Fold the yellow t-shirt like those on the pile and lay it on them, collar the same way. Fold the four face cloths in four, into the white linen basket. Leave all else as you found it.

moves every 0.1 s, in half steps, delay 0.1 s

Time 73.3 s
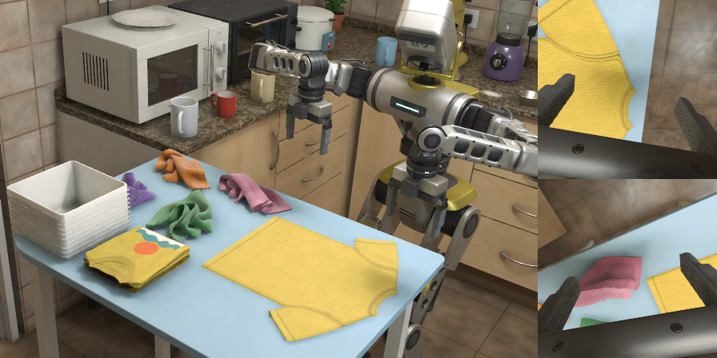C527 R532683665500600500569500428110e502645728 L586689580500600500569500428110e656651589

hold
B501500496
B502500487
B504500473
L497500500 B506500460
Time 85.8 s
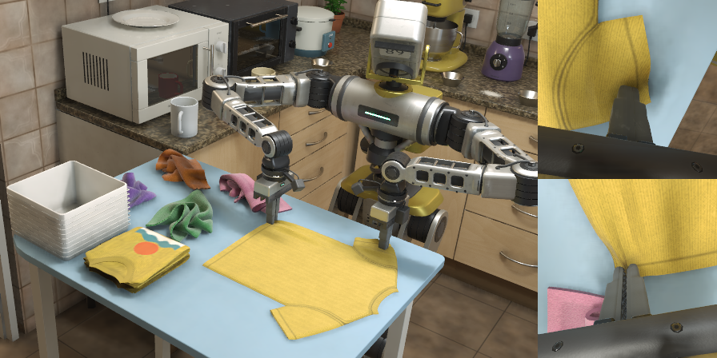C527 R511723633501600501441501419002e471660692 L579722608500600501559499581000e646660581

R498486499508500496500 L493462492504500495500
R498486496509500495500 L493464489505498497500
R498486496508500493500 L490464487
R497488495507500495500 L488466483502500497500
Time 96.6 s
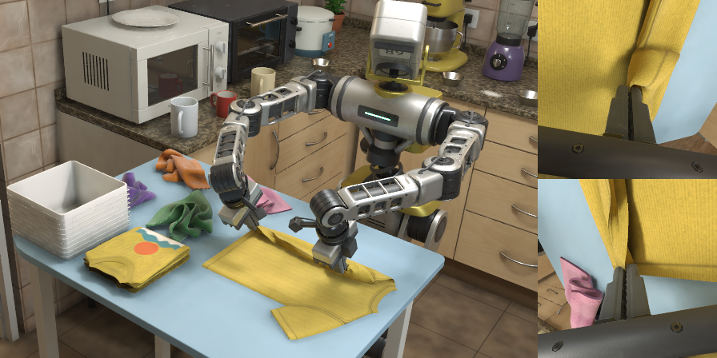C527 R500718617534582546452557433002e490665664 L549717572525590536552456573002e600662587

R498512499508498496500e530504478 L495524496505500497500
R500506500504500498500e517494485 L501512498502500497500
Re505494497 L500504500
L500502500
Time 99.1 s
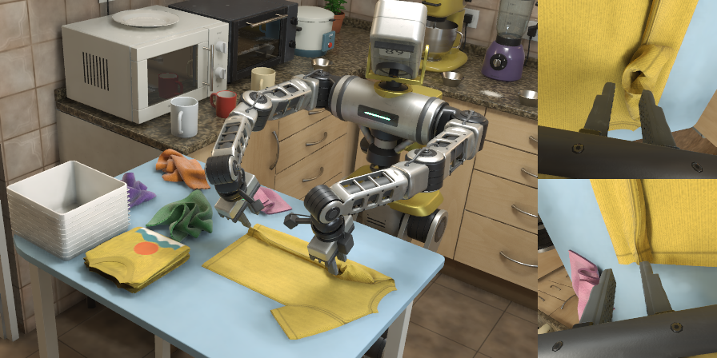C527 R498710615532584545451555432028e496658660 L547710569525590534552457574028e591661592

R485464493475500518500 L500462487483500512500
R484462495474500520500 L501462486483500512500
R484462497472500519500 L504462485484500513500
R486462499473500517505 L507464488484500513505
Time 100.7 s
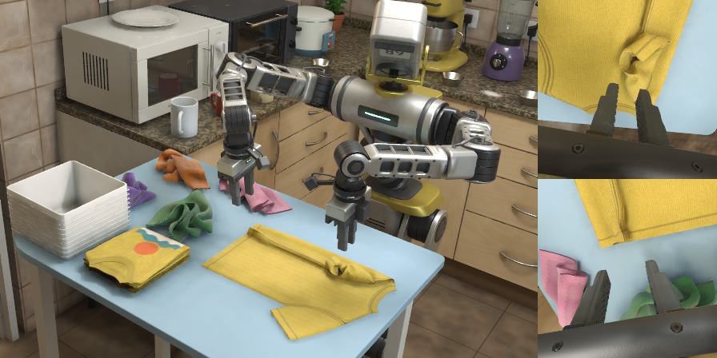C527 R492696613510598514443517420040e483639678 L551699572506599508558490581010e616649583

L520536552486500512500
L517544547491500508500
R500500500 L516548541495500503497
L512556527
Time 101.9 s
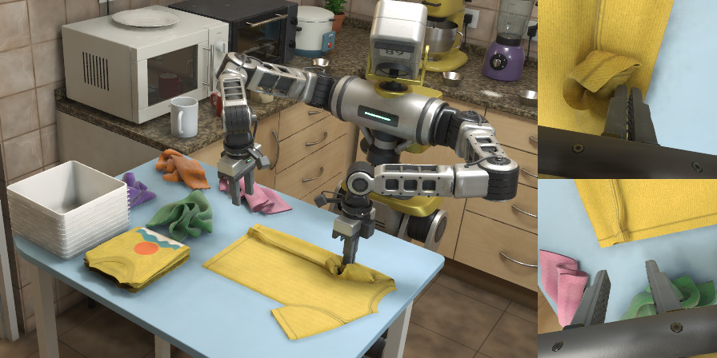C527 R492696613510598514443517420040e483639678 L555720585499600498559502581003e627658580

L500502500500500500506
L501506498
L501508498
L500510500
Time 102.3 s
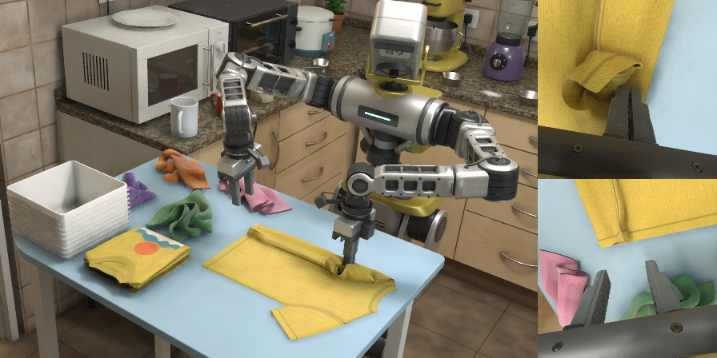C527 R492696613510598514443517420040e483639678 L555720585499600498559502581002e627658580

L500510500
L500508500
hold
L500502500
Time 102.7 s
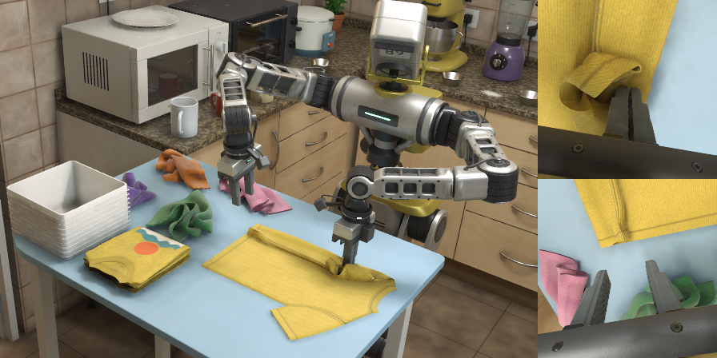C527 R492696613510598514443517420040e483639678 L555722585499600498559502581002e627659580

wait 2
L500502497500500500507
L497502495500500500516
L493502492
L493500492500500500510
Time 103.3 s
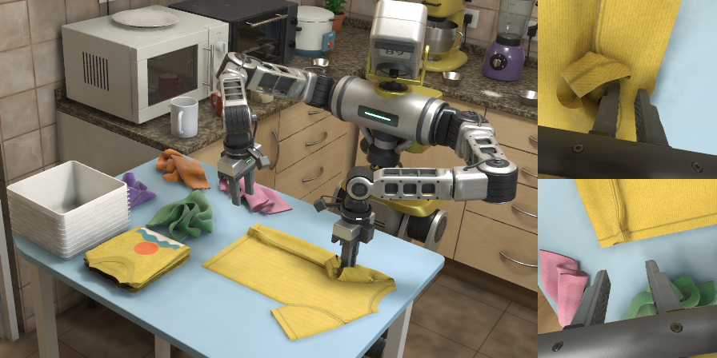C527 R492696613510598514443517420040e483639678 L555722584499600498559502581018e627659580

L495500491
L493500489500500500510
L493502489
L492502491500500500510
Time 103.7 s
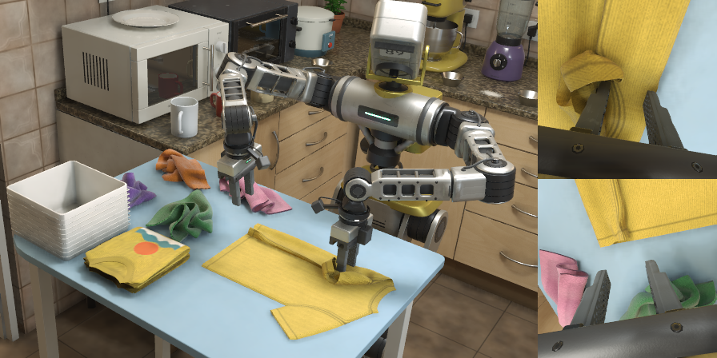C527 R492696613510598514443517420040e483639678 L554722582499600498558502581038e626659580

L493500492
L492500491499500502509
L493500489
L493500489500500500510
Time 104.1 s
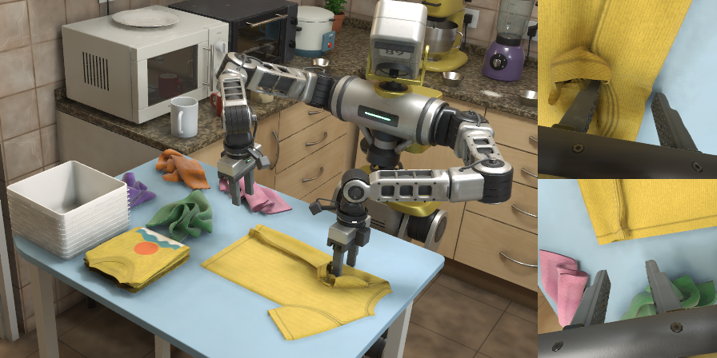C527 R492696613510598514443517420040e483639678 L552722580498600498559503581057e625659580

L495500491
L493502492500500500510
L493500492
L493500489500500500510
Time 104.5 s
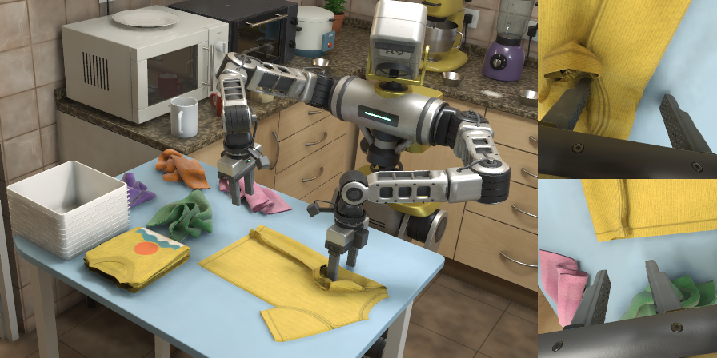C527 R492696613510598514443517420040e483639678 L551722578499600498558502581077e623659580

L493500489
L492500491500500500510
L493500492
L493502492500500500509
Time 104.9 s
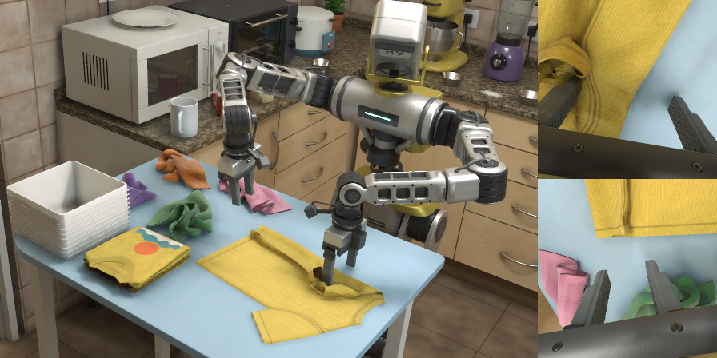C527 R492696613510598514443517420040e483639678 L549722576499600498559502581096e622660580

L493502489
L493500489500500500505
L495500493
L497500498
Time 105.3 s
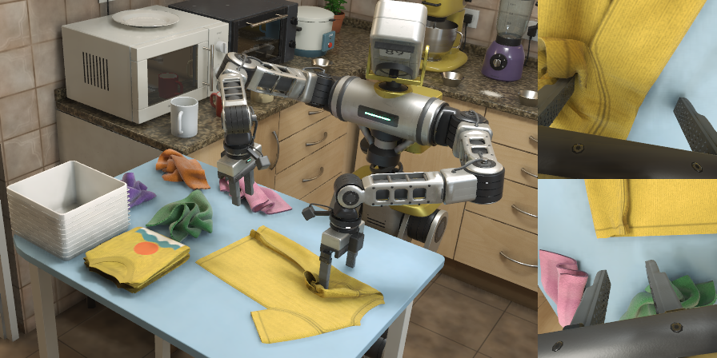C527 R492696613510598514443517420040e483639678 L548722574499600498558502581110e620660581

L498500499
hold
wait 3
R500500510 L503486502
R498500522 L506470505500500500490
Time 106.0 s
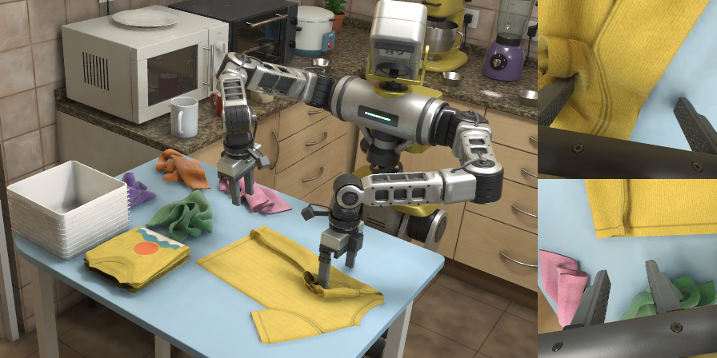C527 R492696613510598514443517420040e483639678 L548722574499600498559502581110e620660581

R499500540e481486536 L506454499
R503500554 L506450489500500500487
R510500562 L507448475
R513500564496500502500 L508452468503500500489
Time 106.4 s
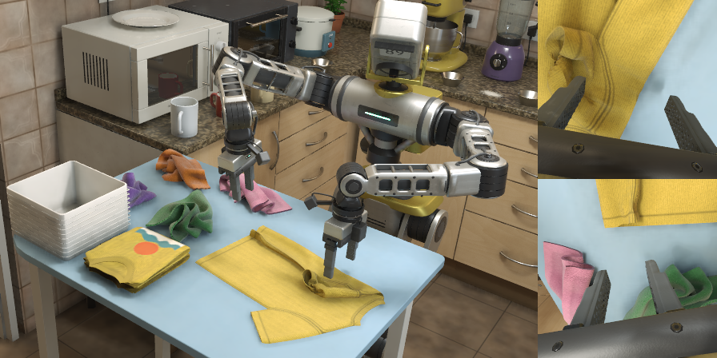C527 R493696621510599514443517420040e480637685 L549714574498600498559503581088e621656581

R514500565492502507500 L505458465
R516500564488502508500 L502462466501500498488
R517500562488500508500 L500464464
R518500561488500508500 L499466463501500498495
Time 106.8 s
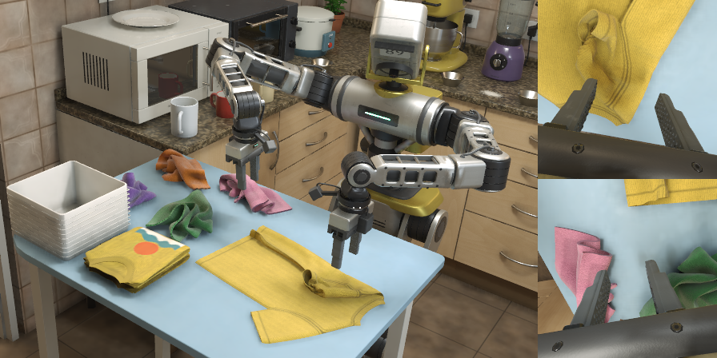C527 R495696633507599510441512420040e474635700 L550706567499600499558501581065e621653581

R515500548489500507500 L499476469
R512500533493500505500 L498486478
R507500516498500503500e502492517 L497494488
hold
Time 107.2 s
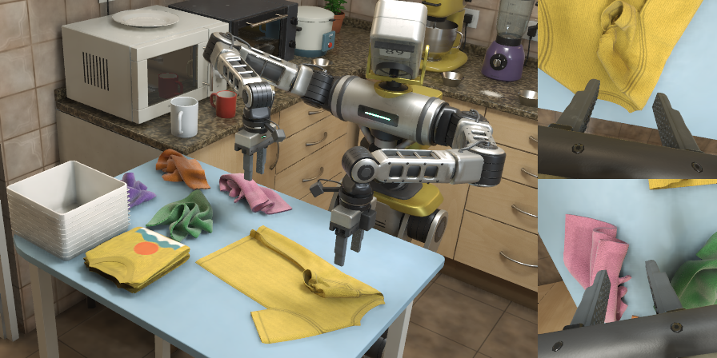C527 R499696645501600500441501419040e472635711 L550699560500600500558500581060e618651582

hold
hold
L488506498
L474516500500500500495
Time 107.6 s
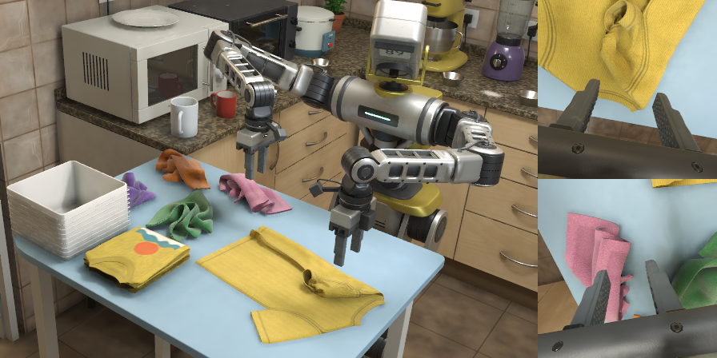C527 R499696645500600500441500419040e472634712 L549699560500600500558500581060e618651582

L460526502
L450530501
L448532502
L449532500500502500495
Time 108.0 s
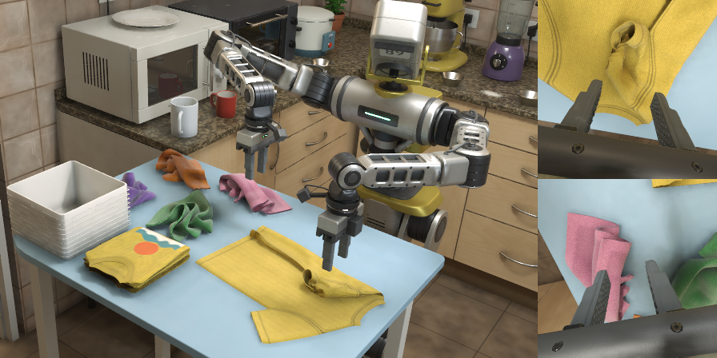C527 R499696645500600500441500419040e472634712 L542703559500600500558500581055e610653584

L459526500
L472518500
L487510500
hold
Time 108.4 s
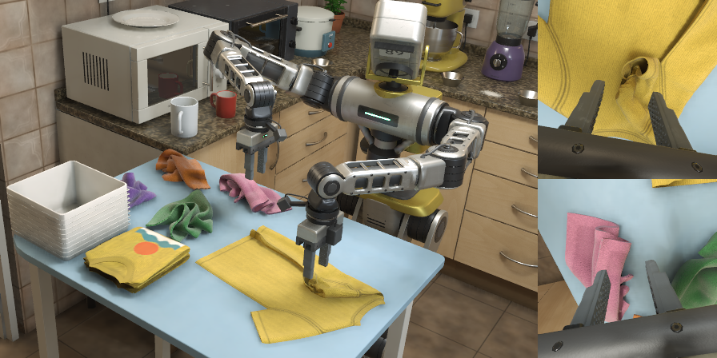C527 R499696645500600500441500419040e472634712 L533709560500600500559500581050e600656587

hold
L500498500
hold
hold
R508500486496496502500 L501500498
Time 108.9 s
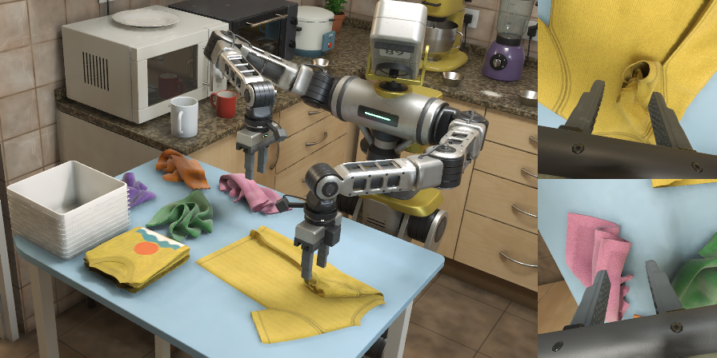C527 R499696645500600500441500419040e472634712 L533709560500600500559500581050e599656587

R515502471492492501493 L502502497500500500497
R523506455489488501500 L505504497
R529508444485484503495 L507504495
R533512439483482502500 L507504495
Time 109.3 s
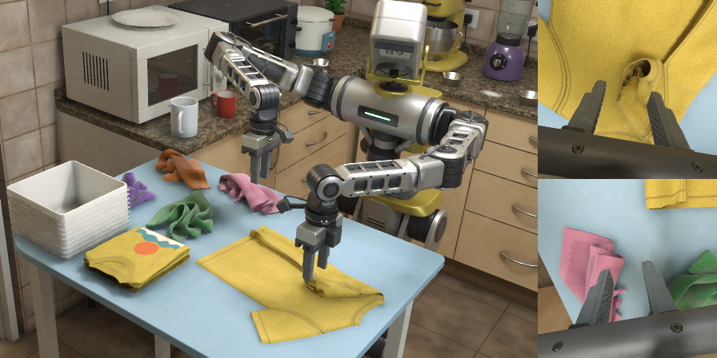C527 R502697640499600495445496416033e473634708 L533709559500600500559500581047e600656587

R533514439483484502495 L505506497500498500495
R530516440483484502500 L504506498
R529514441482482503495 L504506498
R528516443482482503500e510502465 L504506498
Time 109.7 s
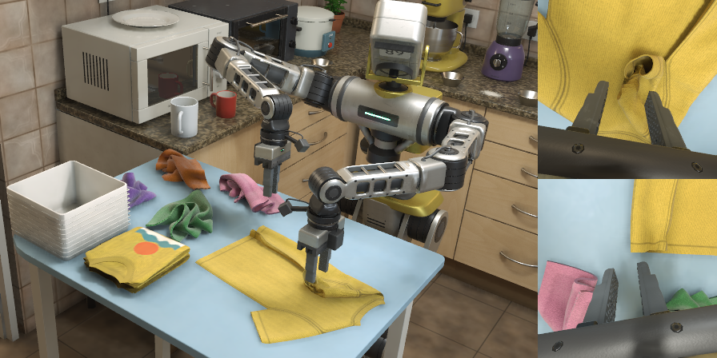C527 R510700625499598482458483411018e475635699 L534711558500600500558500581042e601657587

R529518441479482504495 L504508498
R529522441478480505500 L502508497
R530522440477478510496 L502508497
R530524440476478511500 L501510498
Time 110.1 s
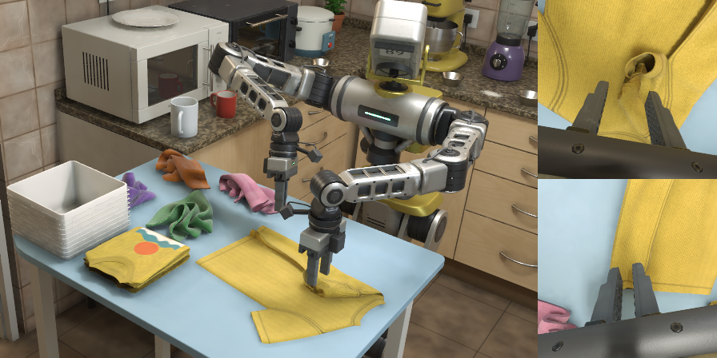C527 R516704613499594467472468409008e477636691 L535712558500600500558500581042e602657586

R531528443476478511500 L503512500
R527532444476478511500 L501512498
R522536446477478510492 L501514498
R517540450478482508500e509528469 L500520500
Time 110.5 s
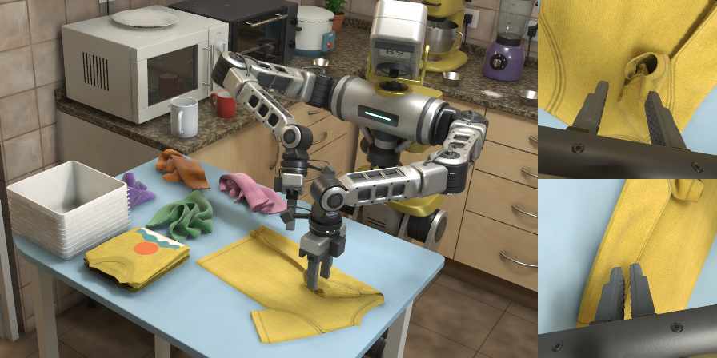C527 R522711601498587451490451413000e480640682 L535715557500600500558500581042e602658586

R512542456482486506500e510528472 L502526501500500500494
R507536469 L502528501
R502528478 L502526501
R500516490 L500514500
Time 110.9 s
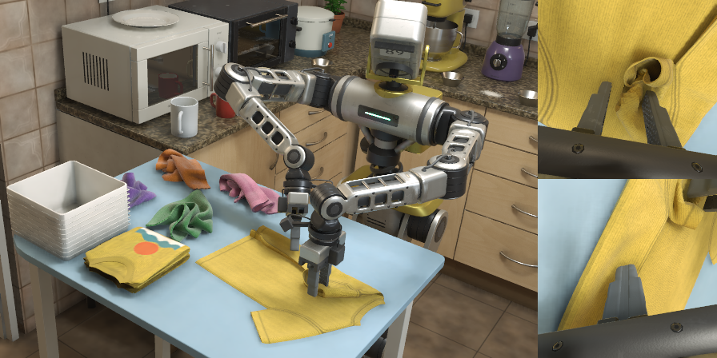C527 R524718593499582443499443418000e482646676 L536719558500600500559500581036e602661586

hold
L500500500
hold
hold
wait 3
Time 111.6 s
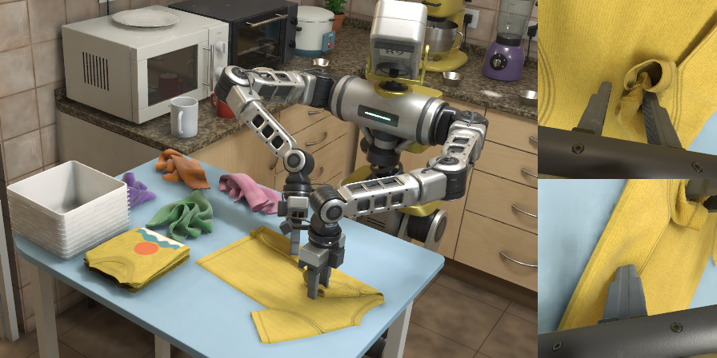C527 R524720592499582443499443418000e482648675 L536721558500600500559500581036e602662586

R498502499 L500500500500500500492
R498504499
L500500500500500500495
R500504500
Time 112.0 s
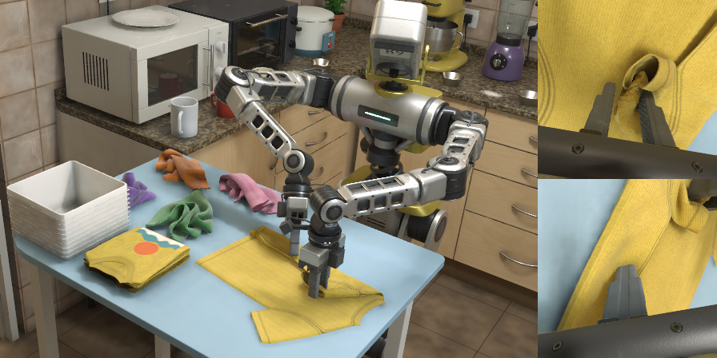C527 R524721592499582443499443418000e482648675 L536721558500600500559500581023e602662586

R500504500 L500500500500500500495
R500504500
R500504500
hold
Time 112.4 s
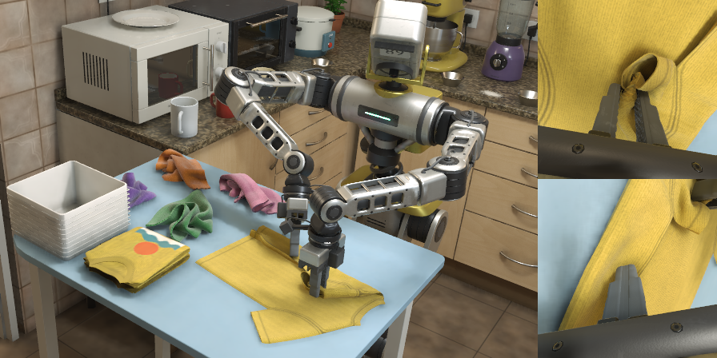C527 R524721591499582442499442418000e482648675 L536721558500600500559500581018e602662586

hold
L500500500500500500492
hold
L500502500500500500497
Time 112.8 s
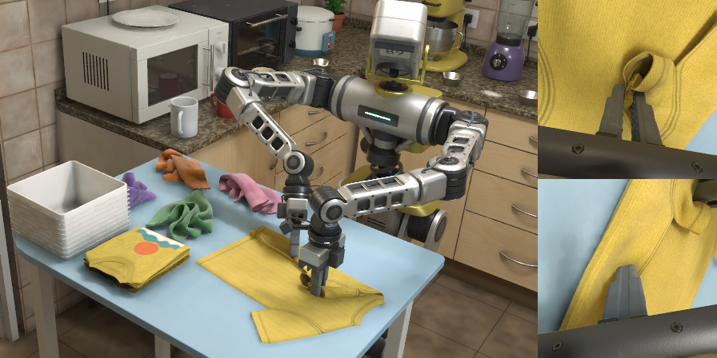C527 R524721592499582442499442418000e482648675 L536721558500600500559500581010e602662586

R500504500
L500500500500500500504
L500500500
L500500500500500500495
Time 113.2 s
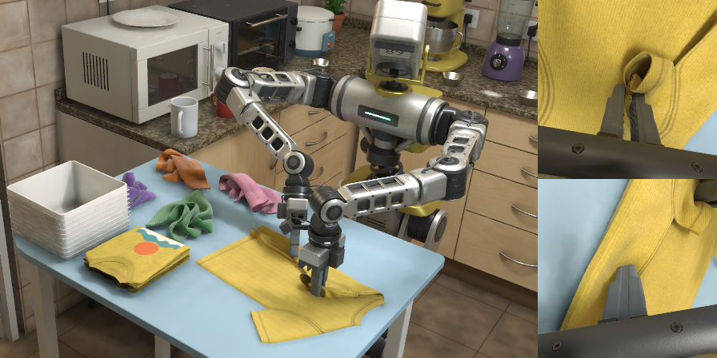C527 R524721592499582442499442418000e482649675 L536721558500600500559500581009e602662586

hold
hold
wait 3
L500500497500494500500
R500504500 L501498496500488500500
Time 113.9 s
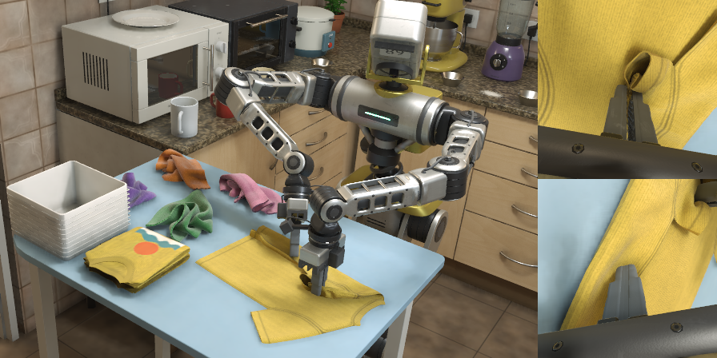C527 R524721592499582442499442418000e482649675 L536721558500600500559500581004e602662586

R500506500 L502496494498482499500
L502494491498476499500
L502494491500474500500
R500508500 L502496491500474500500
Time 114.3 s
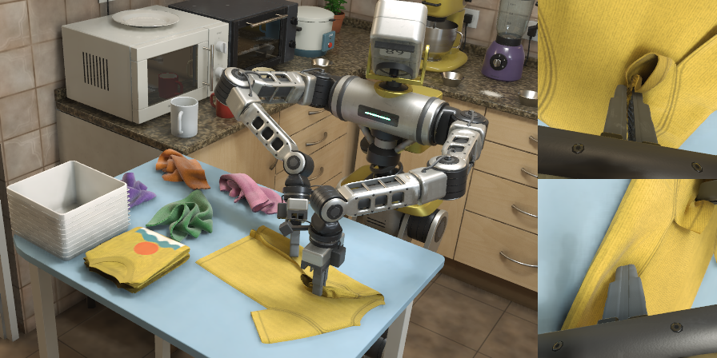C527 R524721592499582442499442418000e482649675 L536720557500600499548500588004e602661586

L502498491500474500500
L500500490500474500500
L500500490500474500500
L500500490500474500500
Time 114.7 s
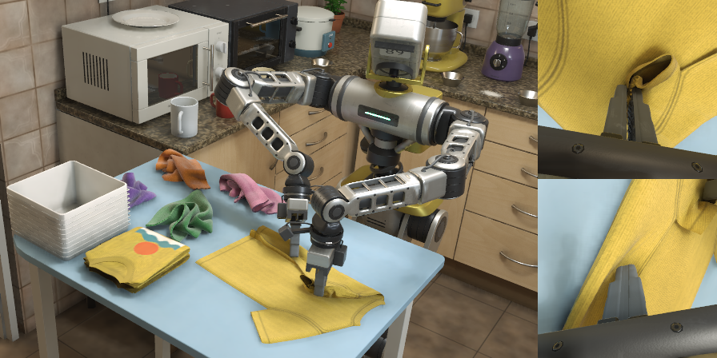C527 R524721591499581442499442419000e482649675 L536720555500600500530500595004e601661586

L500500490500474500500
L500500490500474500500
L500500490500474500500
L500500490500474500500
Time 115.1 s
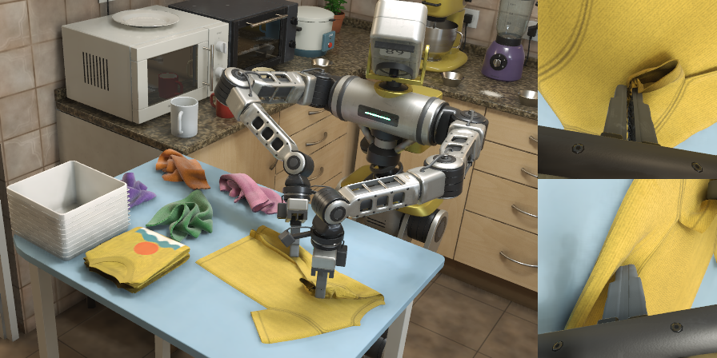C527 R524721591499581442499442419000e482649675 L537720553500600500512500599004e600661587

L500500490498474499500
L500500490498474499500
L500500487500474500500
L500502487500474500500
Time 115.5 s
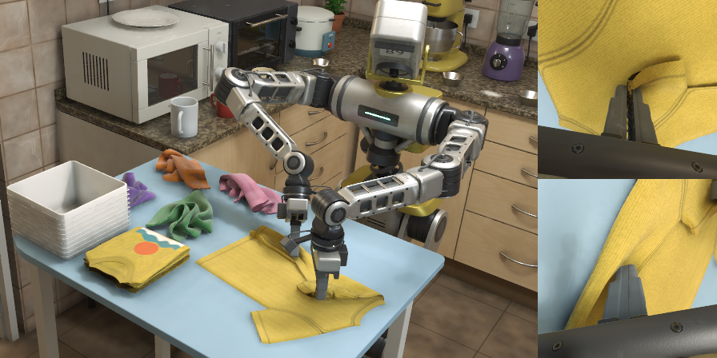C527 R524721591499581442499442419000e482649675 L537719551501600500493500600004e599661587

L500502490500474500500
L500500490498474499500
L502500488498480499500
L500502490498486499500
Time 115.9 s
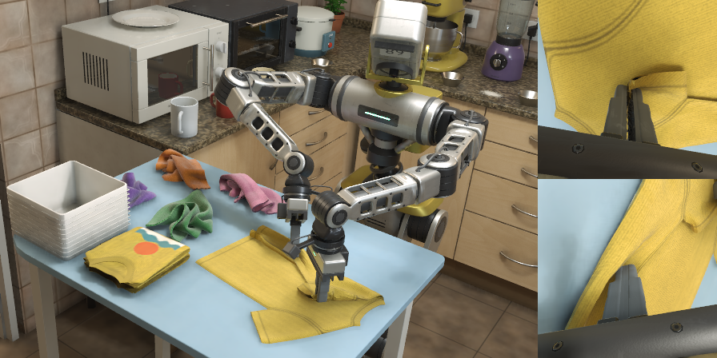C527 R524721591499581442499442419000e482649675 L537719550500600500474500597004e597662588

R499508502 L501502493499492502500
hold
hold
L500500497498500499500
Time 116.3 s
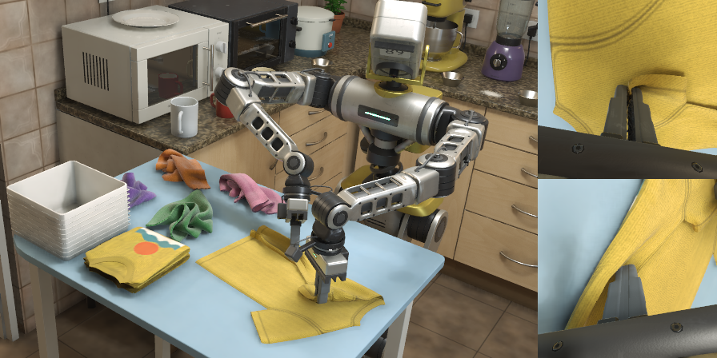C527 R524721591499581442499442419000e482649675 L537720549500600500467500595004e597662588

hold
hold
R498504503 L501496498500500500521
R498500506 L502488501500500500525
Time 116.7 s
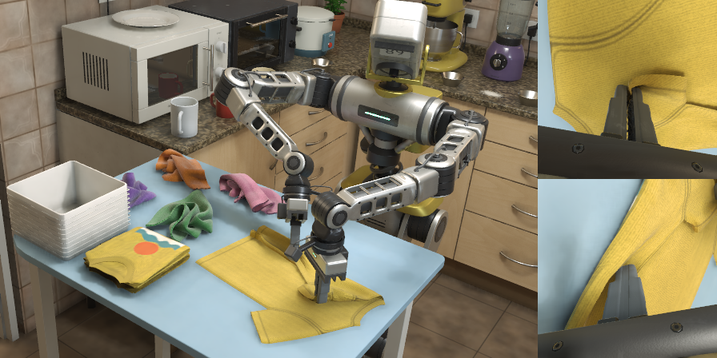C527 R524721591499581442499442419000e482649675 L536720549500600500467500594004e596662589

R498486509 L502480501
R497472513 L500474503500502500505
R496462517 L503474500
R494462521 L503478500
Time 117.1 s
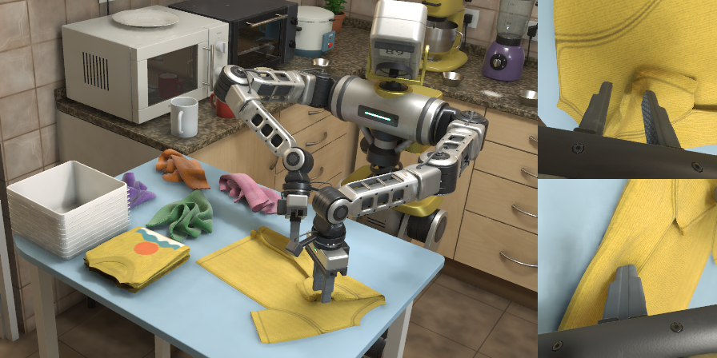C527 R524719593499582443499443418000e482647677 L537716549500600500467500594034e597660588

R494470521506504499500 L502480501500506500500
R492476519511510496510 L502482501500510500500
R491480521512512494508 L502484501500512500500
R487480523515512494504 L500486503500514500500
